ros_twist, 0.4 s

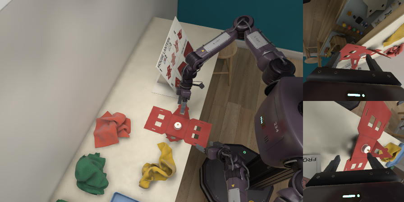R 459 -235 60, 15 51 -85, -16 86 49, 86. L 329 -14 48, 50 -54 -68, 86 35 37, 80. Base. Camera 505 362 1130, 10 -50 -86, -99 -9 -7

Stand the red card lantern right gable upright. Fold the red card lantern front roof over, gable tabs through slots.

right_twist: {linear: {x: 0.000, y: -0.004, z: -0.009}, angular: {x: 0.17, y: 0.44, z: -0.71}}
right_gripper: {position: 0.086}
left_twist: {linear: {x: -0.022, y: 0.015, z: -0.047}, angular: {x: -0.11, y: -0.13, z: 0.20}}
left_gripper: {position: 0.080}
cmd_vel: {linear: {x: 0.000, y: 0.000}, angular: {z: 0.000}}
